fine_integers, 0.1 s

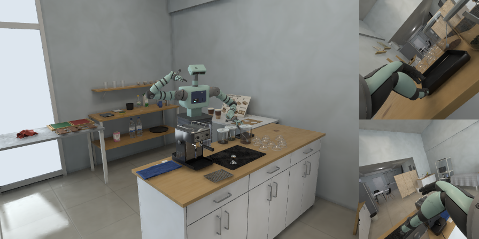R 307 -297 593, 76 53 -38, 62 -76 19, 81, tips 13 -10 103, 18 89 104, 3 90 105. L 413 300 62, 45 6 -89, -87 -18 -45, 20, tips 13 -23 105, 20 -55 105, 5 -56 105. Base. Camera 2293 -1378 784, -86 44 -24, 46 89 -3
30716,-29675,59331,-22346,-9711,-16076,8060,1260,-1033,10330,1784,8896,10429,338,8961,10529,41321,30021,6218,-21332,17492,-4502,2015,1269,-2275,10454,1983,-5544,10500,527,-5555,10535,0,0,0

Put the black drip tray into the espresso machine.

30730,-29682,59331,-22343,-9704,-16072,8060,1258,-1031,10331,1785,8896,10429,337,8961,10529,42709,27738,6977,-21442,17804,-4632,2057,1277,-2261,10458,1982,-5485,10552,525,-5574,10542,0,0,0
